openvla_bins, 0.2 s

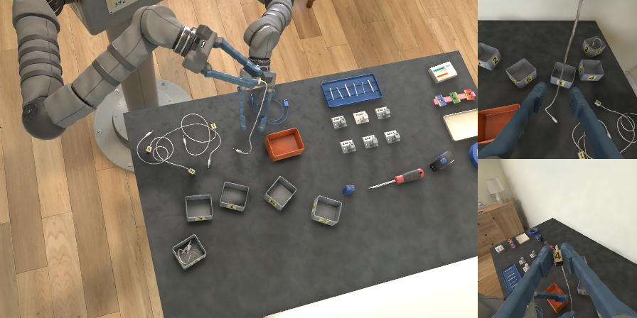R 33 -191 1069, 87 41 27, -30 88 -36, 13. L 39 -100 1330, -9 94 34, -99 -7 -8, 36. Camera 2226, 10 -34 -93

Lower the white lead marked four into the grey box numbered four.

128 128 128 128 128 128 0 128 135 126 128 128 128 74
